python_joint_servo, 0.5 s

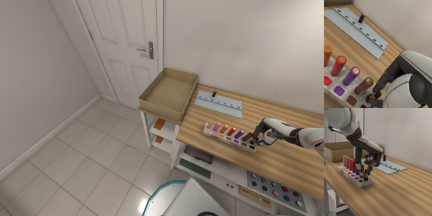R joints 4 -9 128 24 38 -64, 530 54 70, 0 0 -100, 90 44 0, 4, tips 21 48 176, 23 82 178, 9 64 89, -14 60 80, -31 60 73. Torso joints 347. Base. Camera -5 213 611, 46 48 -75, 72 -70 0
arm.servo_j([0.067, -0.161, 2.229, 0.412, 0.672, -1.114])
arm.gripper.move(0.004)
arm.move_thumb(0.021, 0.048, 0.176)
arm.move_index(0.023, 0.082, 0.178)
arm.move_middle(0.009, 0.064, 0.089)
arm.move_ring(-0.014, 0.060, 0.080)
arm.move_little(-0.031, 0.060, 0.073)
torso.move(0.347)
base.move(0.000, 0.000, 0.000)

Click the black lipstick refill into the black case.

arm.servo_j([0.067, -0.160, 2.230, 0.412, 0.671, -1.113])
arm.gripper.move(0.024)
arm.move_thumb(0.021, 0.034, 0.177)
arm.move_index(0.021, 0.100, 0.178)
arm.move_middle(0.009, 0.063, 0.095)
arm.move_ring(-0.015, 0.058, 0.085)
arm.move_little(-0.031, 0.057, 0.077)
